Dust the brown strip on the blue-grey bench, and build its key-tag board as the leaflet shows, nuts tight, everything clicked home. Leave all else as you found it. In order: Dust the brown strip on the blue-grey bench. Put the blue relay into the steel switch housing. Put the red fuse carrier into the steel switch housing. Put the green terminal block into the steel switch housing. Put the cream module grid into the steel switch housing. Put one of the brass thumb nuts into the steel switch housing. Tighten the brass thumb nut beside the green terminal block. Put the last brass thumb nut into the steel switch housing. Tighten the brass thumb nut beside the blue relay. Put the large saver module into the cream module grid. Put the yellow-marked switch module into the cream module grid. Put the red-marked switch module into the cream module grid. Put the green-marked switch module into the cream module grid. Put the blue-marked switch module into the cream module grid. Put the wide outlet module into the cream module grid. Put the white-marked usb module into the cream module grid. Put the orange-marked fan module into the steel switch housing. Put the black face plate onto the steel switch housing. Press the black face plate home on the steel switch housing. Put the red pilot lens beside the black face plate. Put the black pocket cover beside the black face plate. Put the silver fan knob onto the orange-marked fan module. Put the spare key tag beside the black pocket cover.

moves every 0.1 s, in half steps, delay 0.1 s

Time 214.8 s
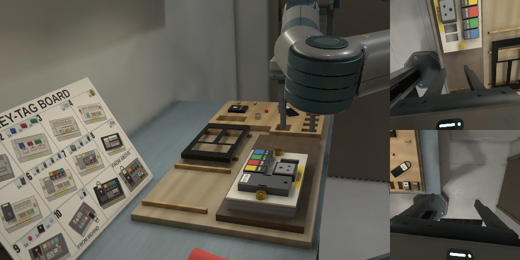C521 R618562615500600500548500588128e691517653 L558587478499600500407499537057e544532392

L567496650e447500690
L569500650e461502693
Re498498500 L567498650e477500691
L567500650
L567500650
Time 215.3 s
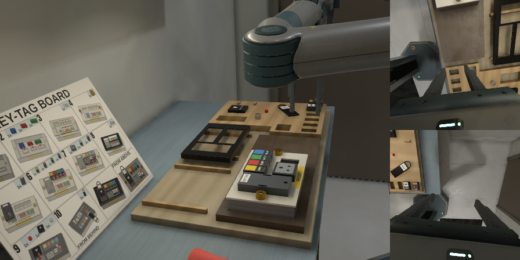C521 R618562615500600500548500588128e691516653 L571587509500600500407500536057e533531431

L567498650
L567500650
L567502648
L562506641
L555512627
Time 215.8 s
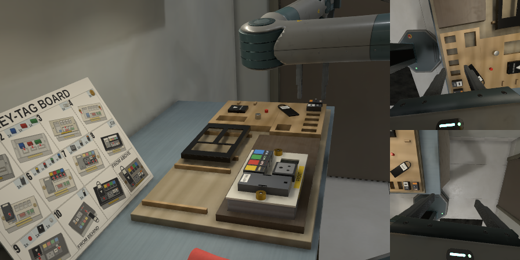C521 R618562615500600500548500588128e691517653 L585587539500600499407500537057e536532468

L542522598
L531526569
L518522538
hold
hold
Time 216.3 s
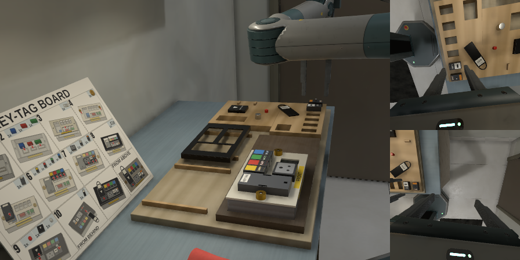C521 R618562615500600500548500588128e691517653 L592592557500600500407500536057e543534488

L500500498
hold
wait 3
L499498494
hold
hold
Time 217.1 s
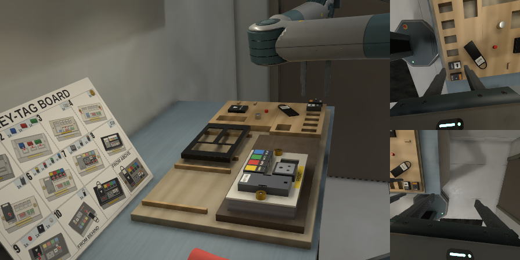C521 R618562615500600500548500588128e691517653 L592592557500600500407500537057e543534488

hold
L500498498
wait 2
L500520496
L499542494500498498500
L501558494
L500554496
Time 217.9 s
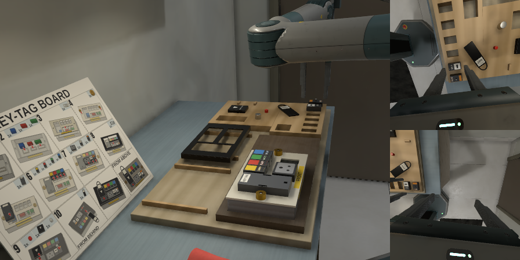C521 R619562615500600500548500588128e691517653 L592595556500600500407500536057e543536487

L502536496500500500500
hold
L502504498
hold
hold
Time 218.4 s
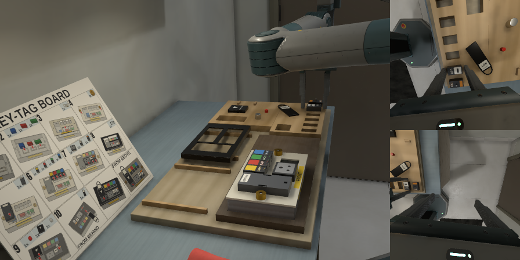C521 R618562615500600500548500588128e691517653 L592602556500600500407500536057e543541487

hold
L502498498500500500473
hold
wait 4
L500462496
L497426492
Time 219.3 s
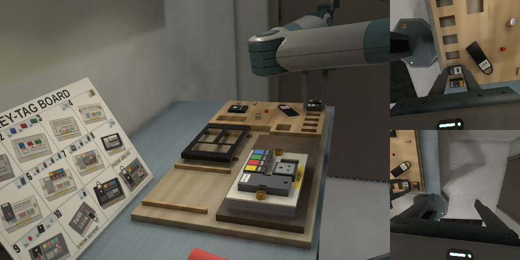C521 R618562615500600500548500588128e691517653 L592602556500600500407500536044e543541487

L487396469
L476392438
L458414400
L447442369
L437468350e455484346
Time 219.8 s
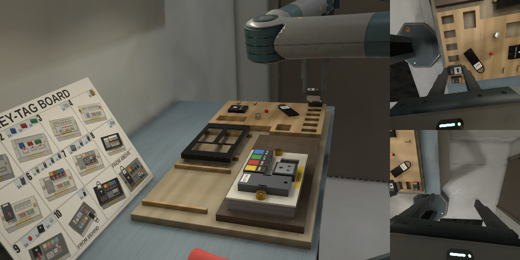C521 R619562615500600500548500588128e691517653 L588585549500600501407500536044e540530480

L434486342e461494331
L434494340
L434498340
L434500340
L434500340
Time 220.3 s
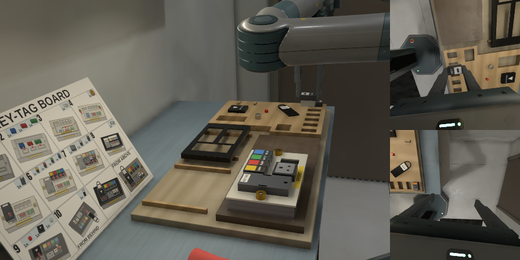C521 R618562615500600500548500588128e691517653 L575581519500600501407500536044e532529447

L434500340
L434500340e541502303
L434500340e559500305
L434500340
L434498342
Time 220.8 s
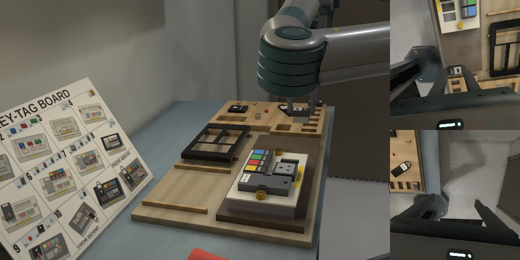C521 R618562615500600500548500588128e691517653 L561581487501600501407500536044e538530407

L436502342
L439504349
L444508363
L455516390
L468520419
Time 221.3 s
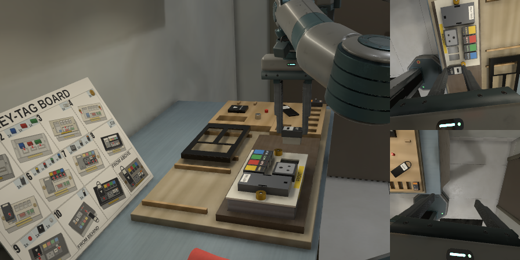C521 R618562614500600500548500588128e691517653 L548582456501600501407501536044e556530373

L481516454
hold
hold
hold
hold
